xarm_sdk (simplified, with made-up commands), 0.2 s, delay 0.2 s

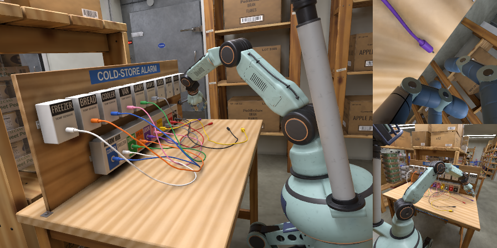R 510 -451 69, 5 -57 -82, 8 -81 58, 34, tips 0 29 103, 20 11 147, -20 12 146. Base. Camera 43 893 371, 37 -89 -26, -93 -36 -8
arm.set_servo_cartesian([509.8, -450.6, 69.3, 144.9, 0.2, 5.3])
arm.set_gripper_position(202)
arm.move_thumb(0.0, 28.9, 102.5)
arm.move_index(20.0, 11.2, 146.7)
arm.move_middle(-19.8, 11.6, 146.5)
base.move(0.0, 0.0, 0.0)

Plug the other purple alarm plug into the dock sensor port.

arm.set_servo_cartesian([510.1, -450.9, 65.1, 144.9, 0.3, 4.8])
arm.move_thumb(0.0, 28.3, 102.4)
arm.move_index(20.2, 11.5, 146.9)
arm.move_middle(-19.2, 11.0, 146.5)
base.move(0.1, 0.0, 0.0)
